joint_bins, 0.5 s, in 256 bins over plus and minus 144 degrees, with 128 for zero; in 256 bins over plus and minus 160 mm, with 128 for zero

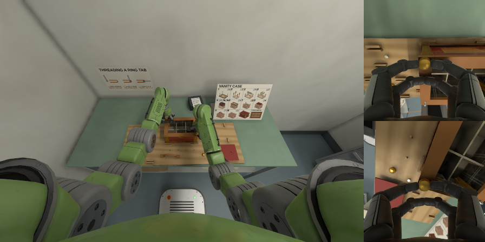R joints -13 7 17 85 124 137 116, 502 -121 131, 3 -7 -100, 92 40 0, 17, tips 17 -16 130, 18 17 130, -18 5 129, -18 -5 129. L joints -9 28 29 33 143 115 -120, 606 115 130, -6 0 -100, -1 -100 0, 16, tips 19 16 130, 18 -16 130, -18 -6 129, -18 6 129. Torso joints 843. Base. Head 0 56. Camera 106 0 877, 56 0 -83, 0 -100 0

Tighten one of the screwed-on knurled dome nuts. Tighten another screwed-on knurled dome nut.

128 129 126 130 125 132 154 4 128 128 128 128 128 128 128 128 128 128 128 128 128 128 131 124 127 126 100 3 128 128 128 128 128 128 128 128 128 128 128 128 128 128 128 128 128 128
